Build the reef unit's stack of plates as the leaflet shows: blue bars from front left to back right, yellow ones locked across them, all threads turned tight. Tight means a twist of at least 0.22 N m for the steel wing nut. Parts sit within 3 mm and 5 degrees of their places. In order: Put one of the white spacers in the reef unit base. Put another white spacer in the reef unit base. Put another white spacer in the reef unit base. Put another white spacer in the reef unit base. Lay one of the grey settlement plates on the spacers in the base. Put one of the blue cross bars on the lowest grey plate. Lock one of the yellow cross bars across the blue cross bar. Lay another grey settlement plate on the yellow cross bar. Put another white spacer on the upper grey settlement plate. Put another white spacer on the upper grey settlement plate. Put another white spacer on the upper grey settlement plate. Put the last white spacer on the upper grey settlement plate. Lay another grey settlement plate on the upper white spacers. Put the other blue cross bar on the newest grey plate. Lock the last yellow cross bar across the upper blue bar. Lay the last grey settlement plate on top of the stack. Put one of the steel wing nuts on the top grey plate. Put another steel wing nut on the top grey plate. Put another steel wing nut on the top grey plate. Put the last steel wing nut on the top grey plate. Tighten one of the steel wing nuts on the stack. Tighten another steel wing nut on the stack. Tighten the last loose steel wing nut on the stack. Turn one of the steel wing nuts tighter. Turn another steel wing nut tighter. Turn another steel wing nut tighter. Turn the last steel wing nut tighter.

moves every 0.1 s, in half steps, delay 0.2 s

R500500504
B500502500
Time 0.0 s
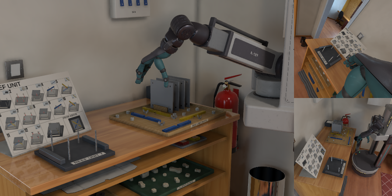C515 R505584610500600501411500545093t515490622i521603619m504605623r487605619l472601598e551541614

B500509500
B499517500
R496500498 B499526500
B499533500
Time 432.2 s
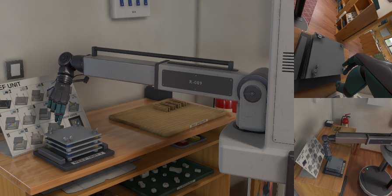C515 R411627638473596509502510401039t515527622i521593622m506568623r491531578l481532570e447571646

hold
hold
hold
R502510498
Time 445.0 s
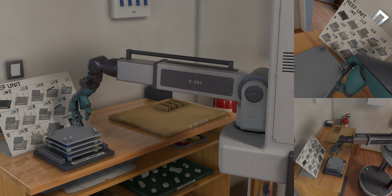C515 R435627642512599488418517555039t515527622i521594622m506568623r491531578l481532570e482571621

hold
hold
R502508498
R502518496502498502500
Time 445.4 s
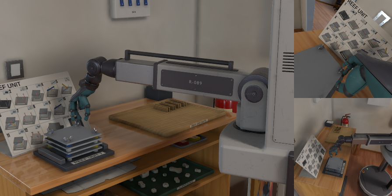C515 R435627643513599489418517554039t515527622i521594622m506568623r491531578l481532570e480572623

R502522498
R502518500500504502500
R498510496496528504500
R495504492491552507500
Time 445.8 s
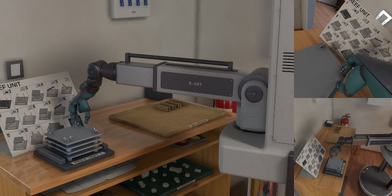C515 R435631642512599490417515553039t515527622i521594622m506568623r491531578l481532570e481575622

R493502489491562509500
R493500491491564509500
R491500491493566510500
R488500493495566510500i498500500
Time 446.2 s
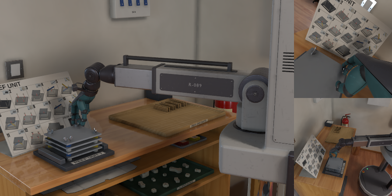C515 R433632640501598482442515580039t515527622i522594622m506568623r491531578l481532570e479576618

R488502493497566510500i495500500
R486502495499562508500i491501499
R492502497500538504500i491502499
R498502498500514502500i491504498
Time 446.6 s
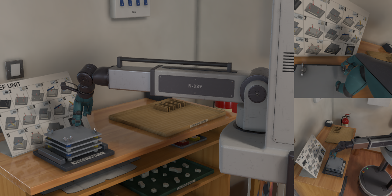C515 R430632639485597483486515598039t515527622i526591623m504570623r491531578l481532570e474577611

Ri491505498
Ri491507498
R502502500498498502500
R508502503498474498500i491505498
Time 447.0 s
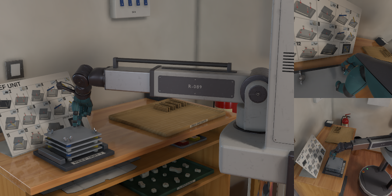C515 R429632639483597485496514599039t515527622i525592622m503570623r491531578l481532570e470577608

R512502505500448496500i491502499
R516502507502436494500i491499499
R516500507503436492500i491494500
R512492505502460494500i494491501
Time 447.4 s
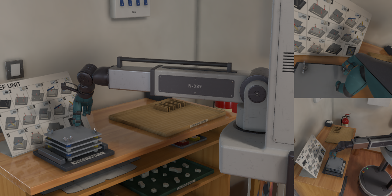C515 R430632639488598482476515596040t515527622i522593622m504569623r491531578l481532570e474577611

R508484501i498492501
R504470496500492500500i502491502
R505460490502484500500i506491501
R502470474506456496500i505502500
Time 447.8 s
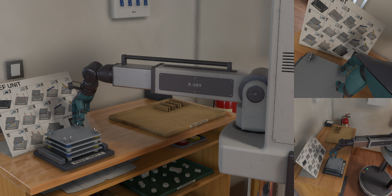C515 R432630640499598481448515584036t515527622i517588622m506568623r491531578l481532570e478575615

R501488458511428493500i502508499
R502496448513412493500
R502498444513406493500i499506499
R502500442512404495500
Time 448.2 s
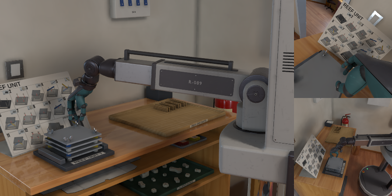C515 R432625634507599487425514564036t515527622i522587623m506568623r491531578l481532570e480570614

R504502440512404497500
R506504440514404501500
R506506442514404505500
R508508446512410505500
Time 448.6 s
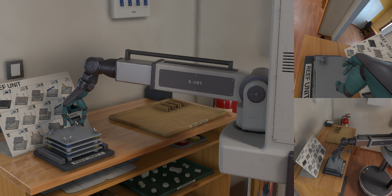C515 R433625621514599509401515491039t515527622i521593622m506568623r491531578l481532570e481570612

R508508452512420505500
R505510464508440505500
R504512478504462502500
R503508490502480500500
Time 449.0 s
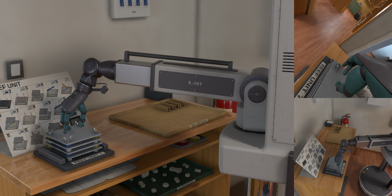C515 R433626610500597523425515436039t515527622i521593622m506568623r491531578l481532570e480571609

hold
hold
R504500500
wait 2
R502510500
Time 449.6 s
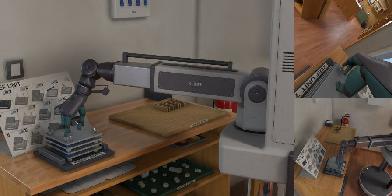C515 R433628608496597524434516427039t515527622i521593622m506568623r491531578l481532570e479572608

R504520500498502500500
R504522502
R502518500500504500500
R504512494498530498500
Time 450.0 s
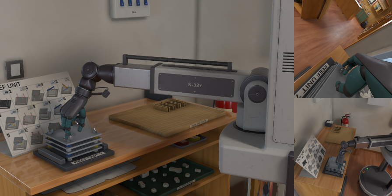C515 R433630608497597524433516427039t515527622i521593622m506568623r491531578l481532570e479574608

R509504489494556496500
R509500487492568493500
R507500486490570495500
R505500484488570497500i500498500
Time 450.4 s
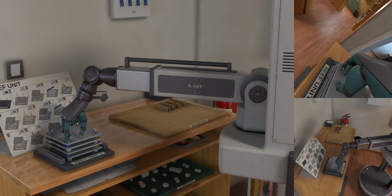C515 R434632607504598522419516443039t515527622i521593622m506568623r491531578l481532570e481576605

R505500486486570497500i499497501
R503500486486572499500i498495501
R501500486486572501500i496491501
R499500486486570503500i495491501
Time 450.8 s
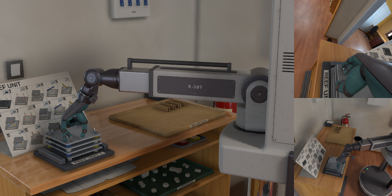C515 R435632603516598508402516491039t515527622i522592622m506569623r491531578l481532570e483576597

R499500486488570503500i493493500
R499500488488572505500i492496500
R497500488487572507500i492500499
R497500490489572509500i491504498
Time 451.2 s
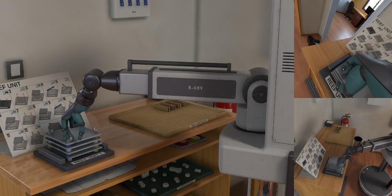C515 R434632599512599488413516546037t515527622i522589623m505569623r491531578l481532570e484576590

R495500490493568510500i491508497
R498500494496542506500i491511496
R502500500498516502500i490512496
Ri491509497
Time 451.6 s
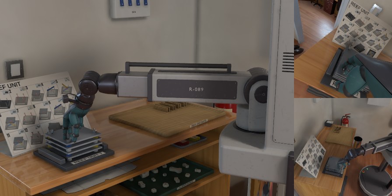C515 R432632596497598480443515581039t515527622i522591622m503570623r491531578l481532570e482577582

Ri491503499
R502500502498506502500i491501499
R500500500498520504500i491498500
R498500498498534504500i491498499
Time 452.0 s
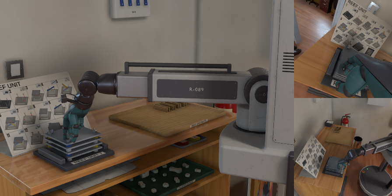C515 R432632596497598479445516582039t515527622i522591622m504571623r491531578l481532570e481577581

R496500498498540506500i491499499
R496500498498538506500i491500499
R500500498498526504500i492500499
Ri492497500
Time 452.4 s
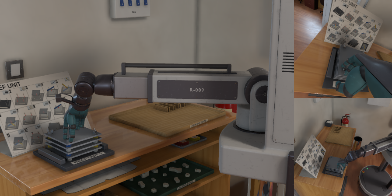C515 R430632596490597480464516592038t515527622i523589623m503570622r491531578l481532570e479577578

Ri492495500
Ri492492500
R506500500500498500500i492493500
R510500503502472498500i492493500
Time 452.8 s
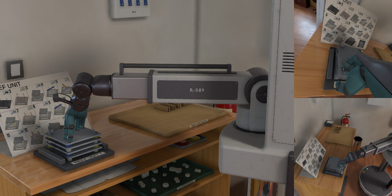C515 R430632596488597480470516594038t515527622i523589623m503570623r491531578l481532570e477577576

R516500505502446494500i492492500
R518500507503434492500i492491500
R517498509505436492500
R514492507504460496500i497492501
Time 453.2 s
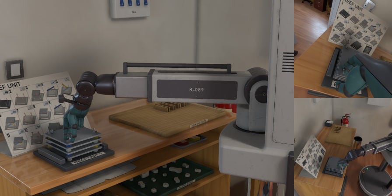C515 R431632597497598479446516583037t515527622i519589622m505568623r491531578l481532570e480577579

R510486503i501491501
R508474503500498500500i504493501
R509466509i507502500
R526470526500502500500i504509499
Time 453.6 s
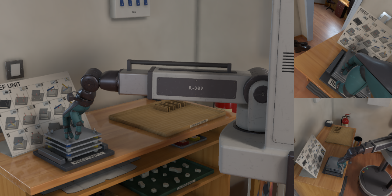C515 R433631597504598482428516567034t515527622i517584623m506568623r491531578l481532570e483575584

R549482546500504500500i501510499
R562494559500506500500i498507499
R565502563502506498500
R562508559502506498500
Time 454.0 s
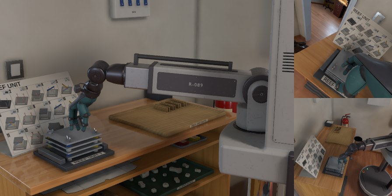C515 R441624605504598482429516569038t515527622i522591622m506568623r491531578l481532570e488571589

R554512552i500501500
R539512537500504498500
R526512524
R513508513
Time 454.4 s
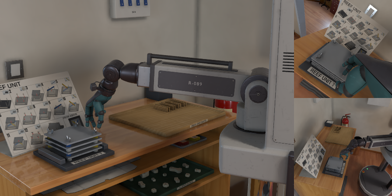C515 R453626617504598482432516571039t515527622i521593622m506568623r491531578l481532570e500572597

R506504502502500500500
hold
hold
R500508500500504500500
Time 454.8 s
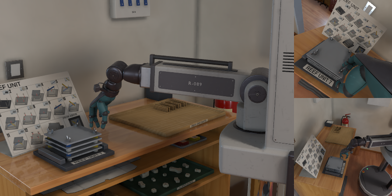C515 R455628619504598482433516572039t515527622i521593622m506568623r491531578l481532570e502573600

R500518500500506500500
R502520500
R502518500500506502500
R498512496498528506500
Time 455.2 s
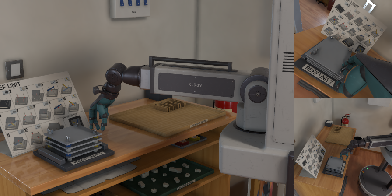C515 R455630619504598482435516574039t515527622i521593622m506568623r491531578l481532570e502575599

R493504491495552508500
R490500493495562510500
R490500495497564510500
R488500495497566508500
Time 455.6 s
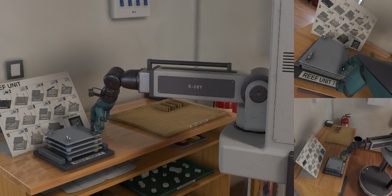C515 R453632618495598480456515588039t515527622i521593622m506568623r491531578l481532570e500577596

R486500497498566506500i498501500
R486502497500566504500i494502499
R486502499500562504500i491504499
R490502501500540504500i491507498
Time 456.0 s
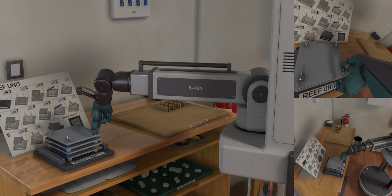C515 R450632617481597486502515599038t515527622i527591623m504569623r491531578l481532570e493577590

Ri491509498
Ri492511497
Ri492513497
R504502502500496502500i492514496
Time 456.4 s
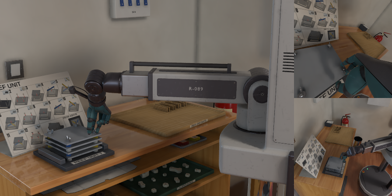C515 R448632617477597491524515596040t515527622i528590623m502573623r491531578l481532570e485577587

R510502503500464500500i492514496
R518502503498430498500i492514496
R521502508500414494500i491512496
R519502509502416494500i491508497
